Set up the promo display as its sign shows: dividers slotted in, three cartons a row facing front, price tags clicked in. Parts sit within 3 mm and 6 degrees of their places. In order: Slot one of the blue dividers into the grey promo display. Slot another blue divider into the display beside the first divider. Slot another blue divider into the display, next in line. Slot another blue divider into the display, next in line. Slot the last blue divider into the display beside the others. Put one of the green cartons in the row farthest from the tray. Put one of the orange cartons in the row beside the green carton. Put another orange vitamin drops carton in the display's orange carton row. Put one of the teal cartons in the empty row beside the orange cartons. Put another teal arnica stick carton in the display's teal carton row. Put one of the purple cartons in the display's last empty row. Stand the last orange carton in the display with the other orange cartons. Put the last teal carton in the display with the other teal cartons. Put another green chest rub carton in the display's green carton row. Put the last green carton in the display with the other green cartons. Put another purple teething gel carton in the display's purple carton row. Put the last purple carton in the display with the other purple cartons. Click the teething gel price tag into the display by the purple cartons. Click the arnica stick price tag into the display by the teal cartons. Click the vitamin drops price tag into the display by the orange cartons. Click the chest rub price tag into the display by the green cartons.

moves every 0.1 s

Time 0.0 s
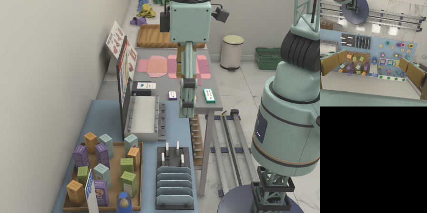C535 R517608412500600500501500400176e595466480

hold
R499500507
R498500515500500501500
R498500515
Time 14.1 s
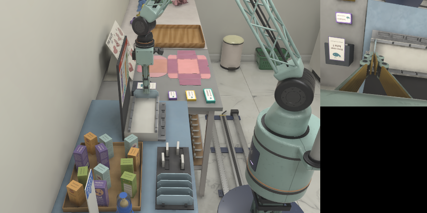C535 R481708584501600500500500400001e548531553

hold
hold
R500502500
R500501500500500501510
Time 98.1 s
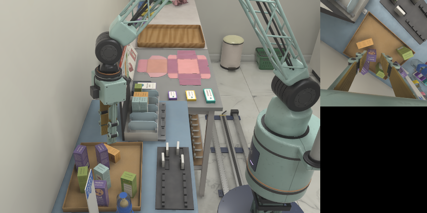C535 R450690472491599494554500416051e545528496

R484513496498497504500
R493509499
hold
hold
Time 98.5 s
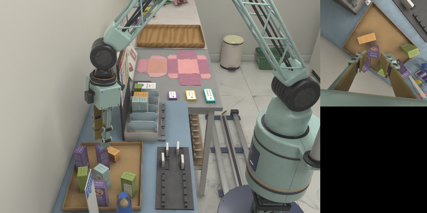C535 R446694471489599492557500418051e541531495

hold
hold
R500510500
R500519500
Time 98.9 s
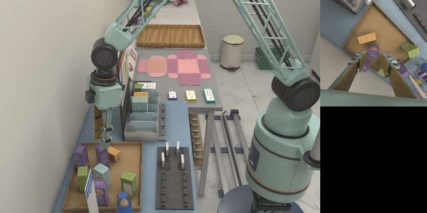C535 R446695471488599492557500418051e541531495

R500522500
R500516500500499500490
R500509500
hold
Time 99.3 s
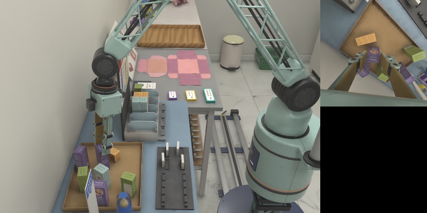C535 R446703471489599492557500418047e537534494

hold
R500498500
R500489500
R501476501
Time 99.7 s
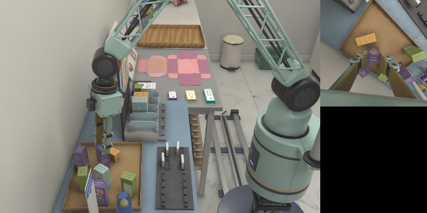C535 R446701471488599492557500418044e538533495

R504462503500502500500
R510454507500503500500
R527456518500507499500
R542466529500512499500
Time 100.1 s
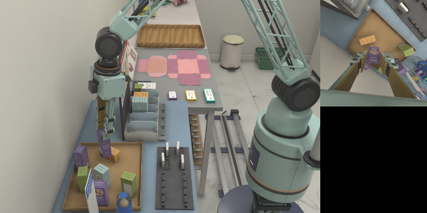C535 R451684475488599492553500415044e551524498

R552476538500516499500
R554483543500517499500
R549487550501518498500
R540488556501519498500
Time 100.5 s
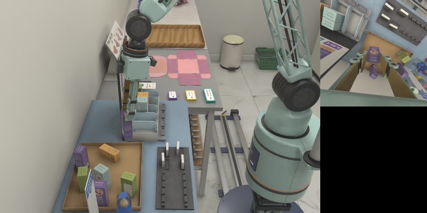C535 R472675493485599495531500405044e572513507

R523490562501519497500
R508494564501517497500
R496500557502514497500
R495503545502511498500
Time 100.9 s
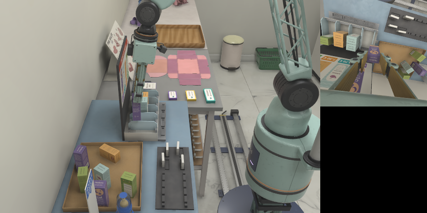C535 R477672518485599497507498400044e578510517

R495507528503507499500
R497510514503504499500
R498508505
hold
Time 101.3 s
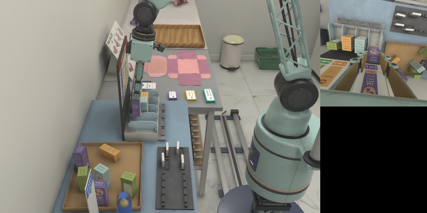C535 R476675526486599499500499400044e574512519

hold
hold
R499513500
R499526500
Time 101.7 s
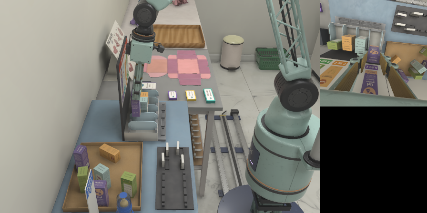C535 R475677526486599500500500400044e573512519

R498530500
R499524500
R498519500500500501500
R498516500
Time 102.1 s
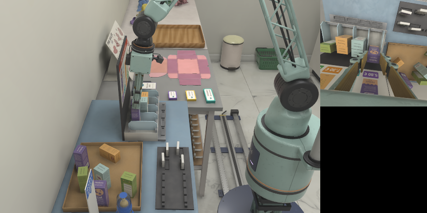C535 R474688526486599500500500400044e565516520

R499511500
R499507500
R499504500
hold
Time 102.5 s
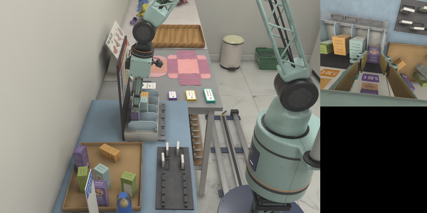C535 R474691526486599500500500400044e562517520

hold
R500500500500500500507
hold
hold
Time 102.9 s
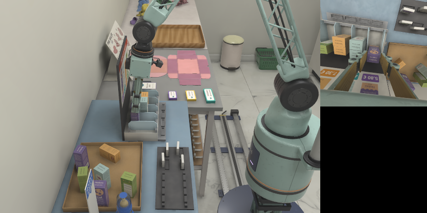C535 R474691526486599500500500400051e562517520

hold
R500495500
R500486500
R500476497500502500500
